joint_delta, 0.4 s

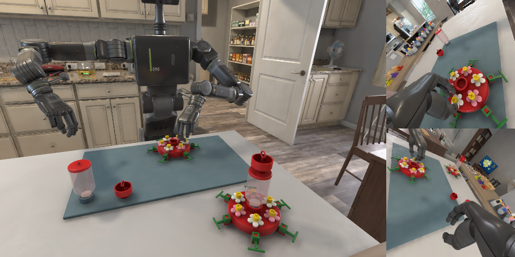R joints 111 87 -120 102 112 -50 -40, 408 -409 164, -1 1 -100, 71 70 0, 24, tips 15 27 125, 23 66 125, 6 67 125, -10 40 66, -22 39 60. L joints 43 33 -62 119 40 -71 22, 384 25 78, 0 0 -100, -66 75 0, 20, tips 15 -29 125, 24 -64 125, 6 -64 125, -10 -41 65, -22 -39 59. Torso joints 328. Base. Camera 1160 -195 462, -87 29 -39, 31 95 2

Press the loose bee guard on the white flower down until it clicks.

R500500500500500500500501t500500500i501500500m500500500r500500500l500500499 L500500500500500500500484t500491500i500509500m500508500r500500501l500500500 B500500500
